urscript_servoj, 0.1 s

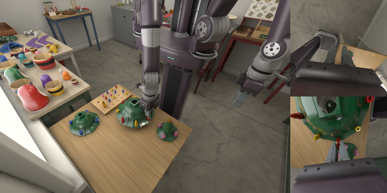R joints -45 64 1 97 1 18 -47, 357 110 890, 0 0 -100, -100 -3 0, 12. L joints 64 10 23 131 0 17 -148, 171 417 1051, 0 -1 -100, 99 11 0, 22. Torso joints 831. Base. Camera 695 363 1429, -55 -46 -70, -65 76 1
servoj([-0.7853, 1.1106, 0.0212, 1.6917, 0.0103, 0.3139, -0.8218]) # right
rq_move(223) # right
servoj([1.1186, 0.1793, 0.3945, 2.2798, 0.0068, 0.2982, -2.5884]) # left
rq_move(196) # left
set_torso([0.831])
set_base([0.000, 0.000, 0.0000])

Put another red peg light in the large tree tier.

servoj([-0.7845, 1.1209, 0.0248, 1.6858, 0.0105, 0.3060, -0.8229]) # right
rq_move(231) # right
set_base([0.000, 0.000, -0.0001])
